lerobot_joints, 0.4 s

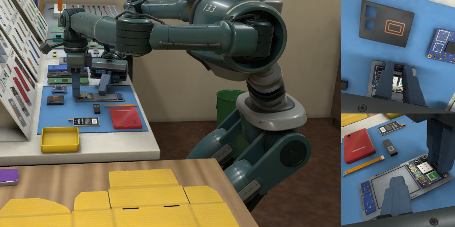R joints 79 51 -102 122 -108 13 0, 409 -6 18, 26 86 -43, 96 -28 1, 0. L joints 93 12 -94 81 -86 87 -112, 485 5 19, 0 0 -100, 0 -100 0, 14. Torso joints 253. Base. Camera 507 1454 487, -19 -92 -34, -98 19 5
{"right_j1.pos": 78.9, "right_j2.pos": 51.2, "right_j3.pos": -101.5, "right_j4.pos": 122.0, "right_j5.pos": -107.7, "right_j6.pos": 12.7, "right_j7.pos": 0.3, "right_grip.pos": 0, "left_j1.pos": 92.9, "left_j2.pos": 12.4, "left_j3.pos": -93.9, "left_j4.pos": 80.7, "left_j5.pos": -86.3, "left_j6.pos": 87.2, "left_j7.pos": -112.2, "left_grip.pos": 13, "t1.pos": 253.3, "forward.pos": 0.0, "left.pos": 0.0, "turn_left.pos": 0.0}

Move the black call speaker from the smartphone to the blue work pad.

{"right_j1.pos": 78.7, "right_j2.pos": 50.6, "right_j3.pos": -102.4, "right_j4.pos": 121.2, "right_j5.pos": -107.6, "right_j6.pos": 14.1, "right_j7.pos": 0.3, "right_grip.pos": 0, "left_j1.pos": 93.3, "left_j2.pos": 12.3, "left_j3.pos": -93.6, "left_j4.pos": 80.4, "left_j5.pos": -85.9, "left_j6.pos": 87.6, "left_j7.pos": -112.3, "left_grip.pos": 11, "t1.pos": 252.5, "forward.pos": -0.1, "left.pos": -0.1, "turn_left.pos": 0.0}
